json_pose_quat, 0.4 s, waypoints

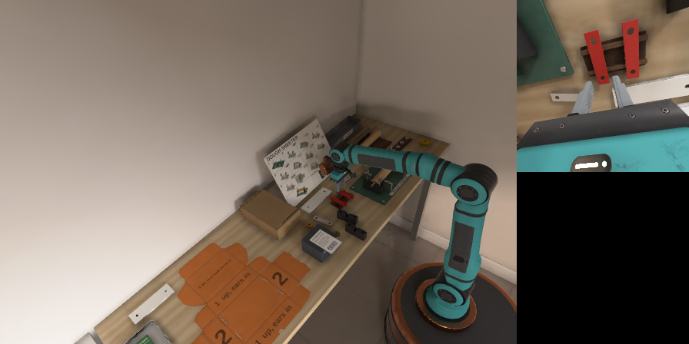R 636 -203 53, 0 -1 -100, 33 94 -1, 35. Base. Camera 349 1047 1269, 39 -66 -64, -90 -41 -13
{"arm": {"position": [0.636, -0.203, 0.053], "rotation": [0.000, -0.169, -0.986, 0.003], "gripper": 0.035}, "base": [0.000, 0.000, 0.000]}

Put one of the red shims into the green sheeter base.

{"arm": {"position": [0.638, -0.205, 0.027], "rotation": [-0.001, -0.170, -0.985, 0.002]}}
